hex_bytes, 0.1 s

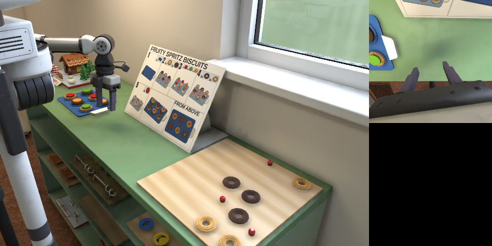R -292 471 1044, -6 100 -7, 81 1 -59, 60. Camera 560, 0 46 89, 100 0 0

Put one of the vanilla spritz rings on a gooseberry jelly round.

7BA92A8098107E985D739
